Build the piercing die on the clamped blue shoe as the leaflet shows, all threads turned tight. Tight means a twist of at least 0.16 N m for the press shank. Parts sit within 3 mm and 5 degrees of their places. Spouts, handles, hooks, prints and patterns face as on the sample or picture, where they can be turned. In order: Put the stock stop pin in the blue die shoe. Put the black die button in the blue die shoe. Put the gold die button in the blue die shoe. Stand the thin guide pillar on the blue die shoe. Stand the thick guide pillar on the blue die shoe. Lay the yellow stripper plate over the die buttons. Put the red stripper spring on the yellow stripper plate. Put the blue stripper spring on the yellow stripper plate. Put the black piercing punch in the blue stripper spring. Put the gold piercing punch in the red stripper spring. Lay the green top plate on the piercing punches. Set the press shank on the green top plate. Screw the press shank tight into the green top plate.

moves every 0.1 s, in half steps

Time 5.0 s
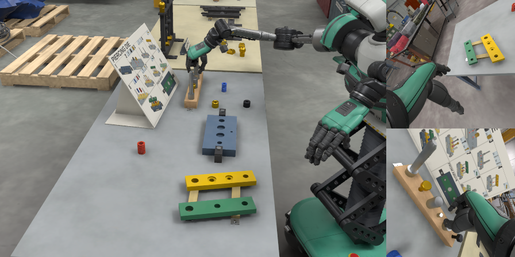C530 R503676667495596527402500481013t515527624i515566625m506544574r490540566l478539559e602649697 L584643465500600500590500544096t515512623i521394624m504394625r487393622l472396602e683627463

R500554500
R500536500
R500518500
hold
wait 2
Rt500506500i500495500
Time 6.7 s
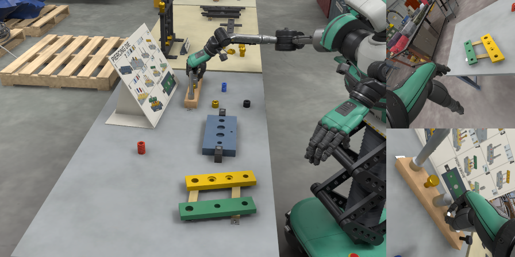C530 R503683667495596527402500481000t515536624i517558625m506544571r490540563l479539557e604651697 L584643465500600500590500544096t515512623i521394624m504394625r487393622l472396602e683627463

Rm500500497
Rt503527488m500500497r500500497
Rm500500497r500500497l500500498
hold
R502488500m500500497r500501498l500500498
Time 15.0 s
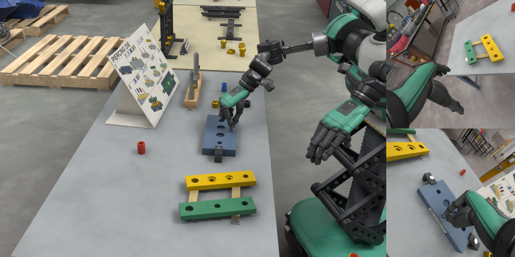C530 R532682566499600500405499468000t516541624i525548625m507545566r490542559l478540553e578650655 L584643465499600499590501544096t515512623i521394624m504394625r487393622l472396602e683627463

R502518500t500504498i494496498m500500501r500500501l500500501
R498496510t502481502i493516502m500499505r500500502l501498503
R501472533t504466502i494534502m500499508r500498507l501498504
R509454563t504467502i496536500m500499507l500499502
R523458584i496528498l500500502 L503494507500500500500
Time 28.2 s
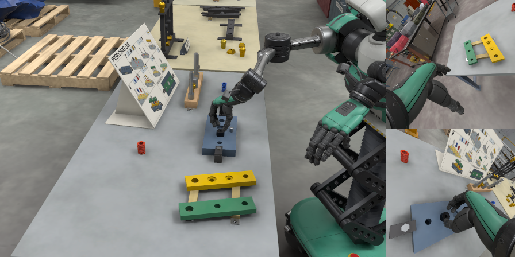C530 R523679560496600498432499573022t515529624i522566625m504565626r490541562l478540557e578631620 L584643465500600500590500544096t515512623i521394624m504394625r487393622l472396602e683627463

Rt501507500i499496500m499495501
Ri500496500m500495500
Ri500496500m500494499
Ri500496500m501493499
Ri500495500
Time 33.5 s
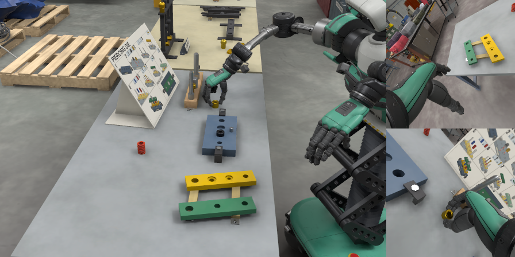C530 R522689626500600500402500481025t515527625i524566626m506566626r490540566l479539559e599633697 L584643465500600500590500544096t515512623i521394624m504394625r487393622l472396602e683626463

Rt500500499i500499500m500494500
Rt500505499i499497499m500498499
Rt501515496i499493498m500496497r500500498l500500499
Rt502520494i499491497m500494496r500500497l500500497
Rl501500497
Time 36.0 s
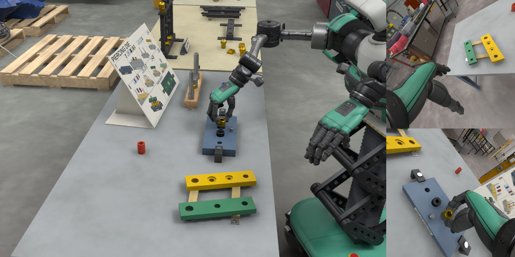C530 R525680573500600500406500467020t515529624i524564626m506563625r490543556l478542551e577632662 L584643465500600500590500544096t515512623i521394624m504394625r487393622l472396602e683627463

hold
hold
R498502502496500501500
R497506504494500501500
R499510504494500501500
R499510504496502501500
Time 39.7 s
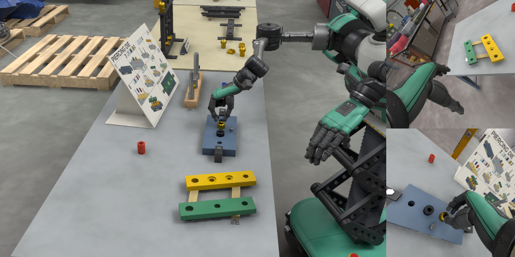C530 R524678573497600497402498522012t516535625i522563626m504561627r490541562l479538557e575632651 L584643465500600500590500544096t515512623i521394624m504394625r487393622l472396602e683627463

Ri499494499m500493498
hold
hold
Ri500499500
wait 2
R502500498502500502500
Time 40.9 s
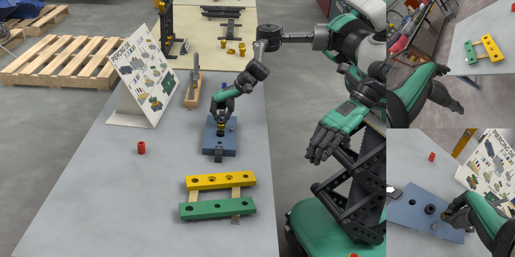C530 R525681573497600499403497523004t516536625i521556625m504554625r490541562l479538557e575633650 L584643465500600500590500544096t515512623i521394624m504394625r487393622l472396602e683627463

R502534502m501500501
R503540505t499501500m501501502
Rt499502499m501502502
Rt499503499m501504502
R502540502t499504499m500505503
Rt498505499m499506503
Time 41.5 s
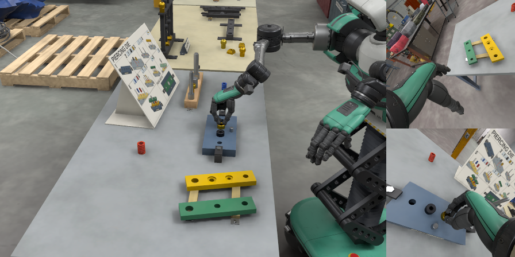C530 R525681573495600498403496523004t516535625i521556625m505553624r490541562l479538557e575633650 L585643465500600500590500544096t515512623i521394624m504394625r487393622l472396602e683627463

R504538503
R501526504
R502510502501500494500
R507494495501500496500t499500500m500501501
R517478485500500500500t499499500
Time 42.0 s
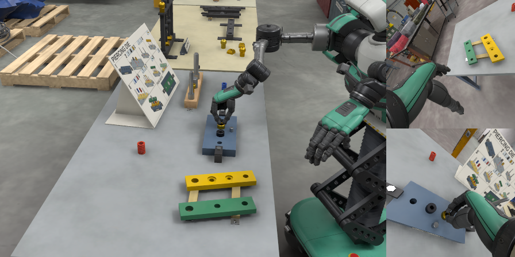C530 R526680572497600499403497523003t514538624i521557626m504555626r490541562l479538557e574633650 L584643465500600500590500544096t515512623i521394624m504394625r487393622l472396602e683627463

R532478472m499500500
R540488465m500499500
R530500473
hold
Rm500500499
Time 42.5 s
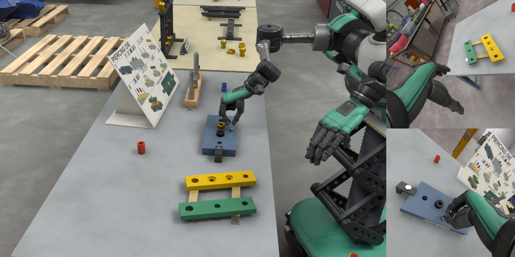C530 R532678566496600499403497523004t514537624i521557626m504554626r490541562l479538557e574631645 L584643465500600500590500544096t515512623i521394624m504394625r487393622l472396602e683627463

hold
hold
R500498500
hold
R504502499
R507508495
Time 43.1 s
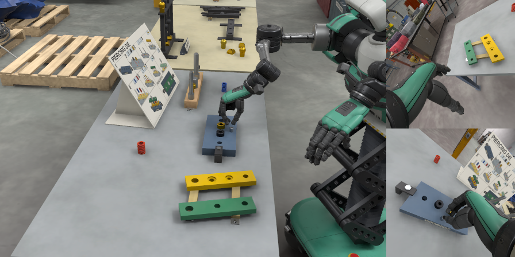C530 R532678566496600499403497523004t514537624i521557626m504554625r490541562l479538557e574631646 L584643465500600500590500544096t515512623i521394624m504394625r487393622l472396602e683627463

R507506495
hold
hold
R500500500
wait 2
R500502500t501505500i503495500m502497500r500499504l500501502
R500506500
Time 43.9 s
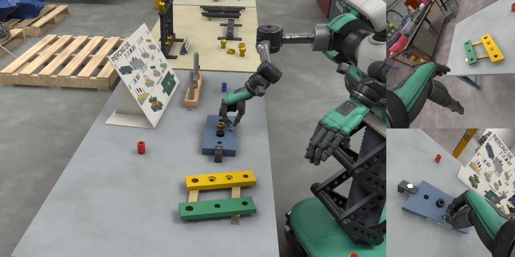C530 R533679565496600499403497523004t514537624i521557626m504554625r490541562l479538557e574632645 L584643465500600500590500544096t515512623i521394624m504394625r487393622l472396602e683627463

R502512500t501505500i502494499m502496500
R502518500t501504499i500497499m501499500
R502520500500500498500t502514495i498493497m500494497r500501498l500500499
R502528500t503526488i497488495m499489494r500500497l501500497
R500534500501500496500t505532483i496484493m498485492
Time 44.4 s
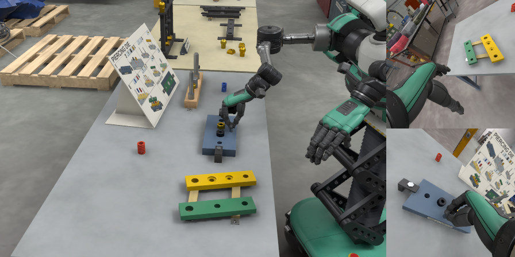C530 R533681565496600498403497523000t515543624i524550625m507550624r490540564l479539558e574633645 L584642465500600500590500544096t515512623i521394624m504394625r487393622l472396602e683626463

R500538500m498487493r500500497
R498538502t505530484r500500497l501500498
Rl500500498
Ri498484492r500500497l500500498 L494500501
Rl500500498
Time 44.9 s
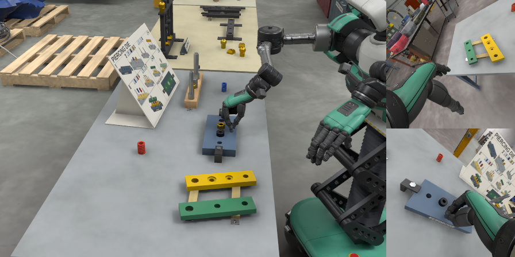C530 R534681565496600498403497522000t514544623i522550625m505548622r490540560l479539555e574633644 L585643465500600500590500544096t515512623i521394624m504394625r487393622l472396602e683627463

R497532505t505529484i497485492
R495514505t503516492i496497497m500498498r500500501l501500500
R492490509t500489501i499514502m501517503r500500503l500500503
R480460527502494498500t500470503i501526503m501526503r500499504
R471434549502488500500t500469502i500527501
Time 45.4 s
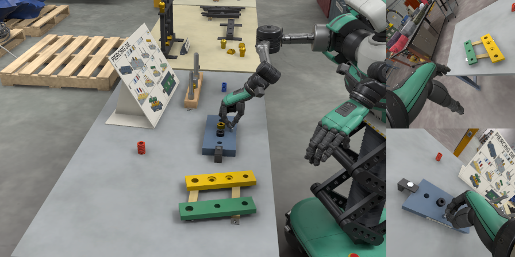C530 R533680566498600499402498522000t515543622i524554624m506557624r491540561l479539555e574631647 L584643465500600500590500544096t515512623i521394624m504394625r487393622l472396602e683627463

R466432568500484500500t500478501i499520500m500516501r500500502l500500502
R459444581500484498500m500508500r500500502
R451452588500484498500l500500502
R451456590500484500500r500500502l500500502
R451458590500484500500
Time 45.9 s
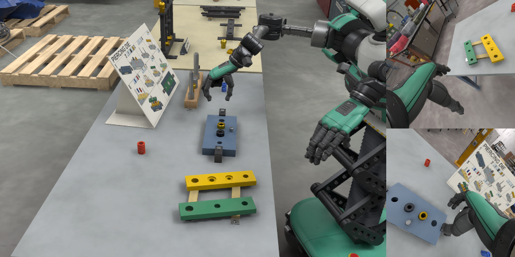C530 R521663588499600499400499506049t515515624i523579625m506578625r491539565l478539558e578626666 L584643465500600500590500544096t515512623i521394624m504394625r487393622l472396602e683627463

R451458590500484500500r499501501
R451458590500484500500
R451460590500484498500
R449460592500484498500
R451460590500484500500
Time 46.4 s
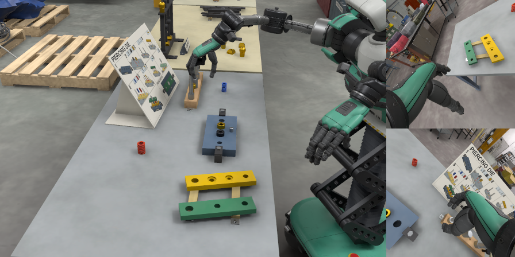C530 R508652613500600499400500491049t515515624i523579625m506578625r490540566l478539559e585624680 L584643465500600500590500544096t515512623i521394624m504394625r487393622l472396602e683627463

R454470586502484500500
R458484577502486500500
R471504551500492500500
R487518522
R497516505
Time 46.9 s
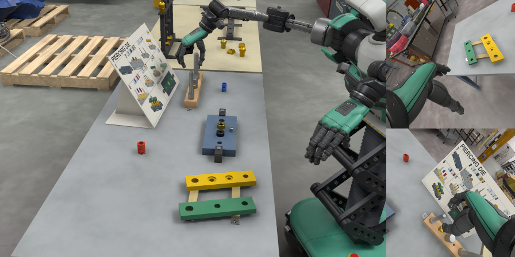C530 R499650629500600500402500481049t515515624i523579625m506578625r490540566l478539559e587624684 L584643465500600500590500544096t515512623i521394624m504394625r487393622l472396602e683627463

R500506500
hold
hold
hold
R500516500t500505500i500495500m500495500
R500532498
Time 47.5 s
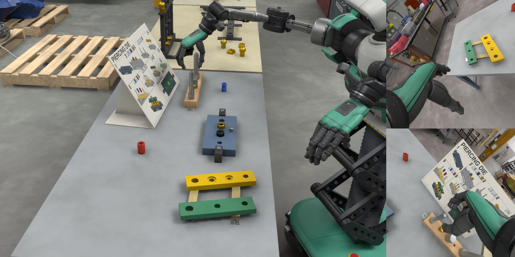C530 R499652629500600500402500482047t515516624i523578625m506578625r490540566l478539559e588625685 L584643465500600500590500544096t515512623i521394624m504394625r487393622l472396602e683627463

R500548498t500505500m500495500
R500556498t500504500i500495500m500495500
R502564500t500504500i500495500m500495500
R502564500t500504500i500495500m500495500
R502562500t500504500i500495500m500495500
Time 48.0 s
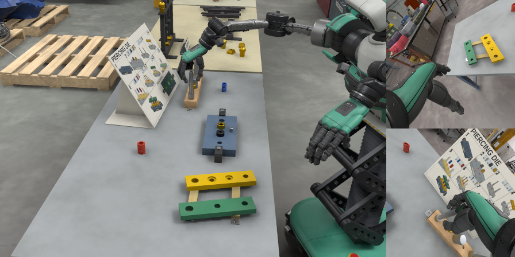C530 R499667629500600500402500482032t515523624i523569625m506569625r490540566l478539559e589630686 L584643465500600500590500544096t515512623i521394624m504394625r487393622l472396602e683627463

R500558500t500504500i500495500m500495500
R500544500t500504500i500495500m500495500
R500526500t500505500i500495500m500495500
R502512500t500505500i500495500m500495500
Rt500505500i500495500m500495500
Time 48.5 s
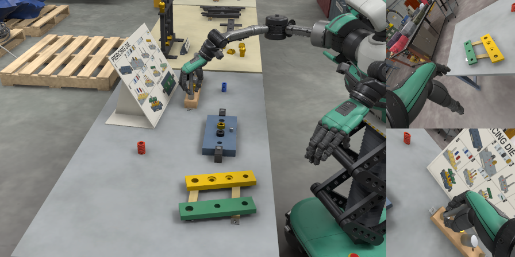C530 R499677629500600500402500482018t515529625i523562625m506561625r490540566l478539559e589633687 L584643465500600500590500544096t515512623i521394624m504394625r487393622l472396602e683627463

Rt500505500i500495500m500495500
Rt500505500i500495500m500500499
Rt500505500i500499500
Rt500504499i500497499m500496499
Rt501511496i499494497m500492498r500501498l501500498
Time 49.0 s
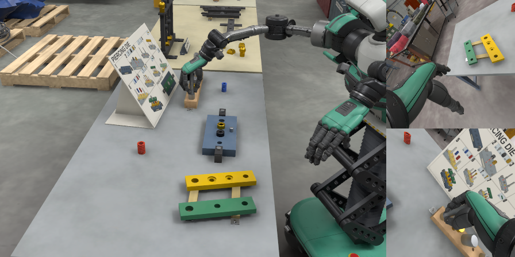C530 R499677629500600500402500482011t515534625i524559626m506560625r490540566l478539559e589633687 L584643465500600500590500544096t515512623i521394624m504394625r487393622l472396602e683627463

Rt501514495i498491497m499490497r500500497
R500496500t501514495l501500497
R500478500t501515495r500500497
R500456498500498500500t501516495i499491497r500500497l501500498
R506430483500494500500t502518493i499490496m500491496l500500498
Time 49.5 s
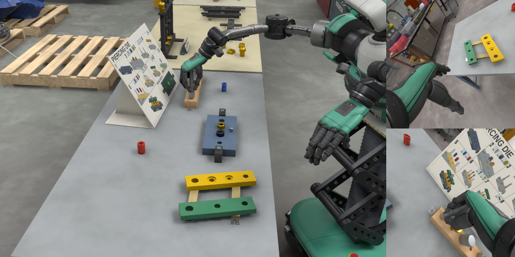C530 R499673629500600500402500481008t515535624i523557625m505557625r490540562l479540556e589632687 L584643465500600500590500544096t515512623i521394624m504394625r487393622l472396602e683627463

R512418464500492500500t502520492i498489496m500490495r500500497l500500498
R520434435500490502500t502521492l500500498
R527464410500488500500r500501497l500501498e477482465
R530488396500488500500t502520492l500501498e474488458
R530496394500490500500r500501498e475492454
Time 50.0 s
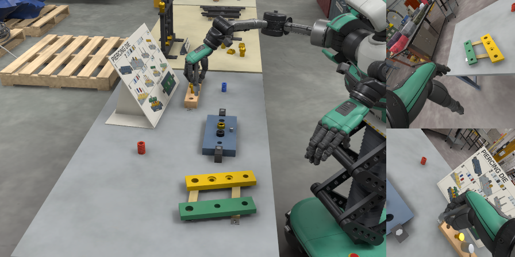C530 R504661610500600500404500472007t515535624i524557625m506557625r490540558l478540553e584627679 L584643465500600500590500544096t515512623i521394624m504394625r487393622l472396602e683627463

R532502396500490500500
R532502396500490500500r500501499l500501499
R532504396500490500500
R532502394500490500500
R532502396500490500500m500490495r500502499
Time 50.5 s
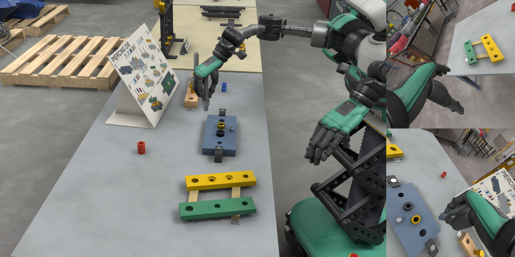C530 R512662582500600500407500463007t515535624i524557625m506557625r490541557l478542551e577627664 L584643465500600500590500544096t515512623i521394624m504394625r487393622l472396602e683626463

R532502396498490502500
R532504396498490502500
R531506398500490500500
R528514406500490500500
R525522419500492502500
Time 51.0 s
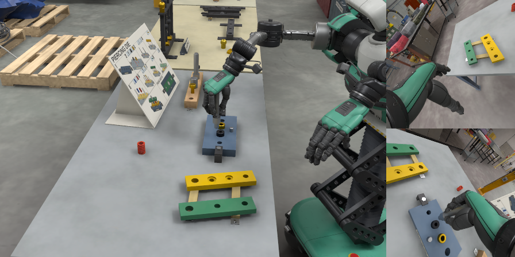C530 R520664554500600500411500455007t515535624i524557625m506557625r490543556l478542551e574627644 L584643465500600500590500544096t515512623i521394624m504394625r487393622l472396602e683626463

R516526450
R508524479
R500514498498500500500
hold
hold
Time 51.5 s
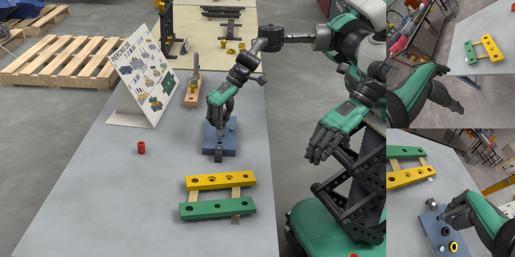C530 R522670548500600500412500453007t515535624i524557625m506557625r490543556l478542551e574629639 L584643465500600500590500544096t515512623i521394624m504394625r487393622l472396602e683626463

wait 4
R502496500
hold
hold
hold
R502506500502500502500
R502516500
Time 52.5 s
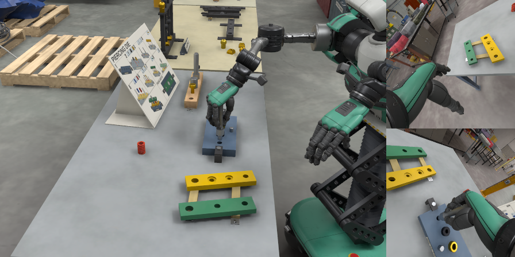C530 R522670548499600500412499453007t515535624i524557625m506557625r490543556l478542551e574629639 L584643465500600500590500544096t515512623i521394624m504394625r487393622l472396602e683626463

R502522500
R500518500500500502500
R502510500
hold
hold
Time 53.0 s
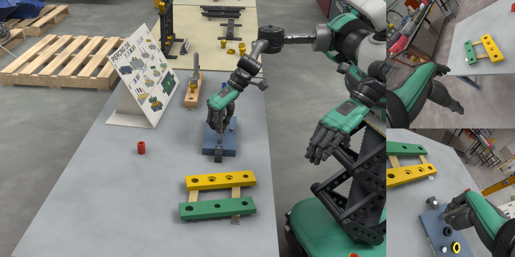C530 R522673548498600500412498453007t515535624i524557625m506557625r490543556l478542551e574631639 L584643465500600500590500544096t515512623i521394624m504394625r487393622l472396602e683626463

hold
R500514502
R502526502502500498500
R502534502503500496500
R502542502
R499550504
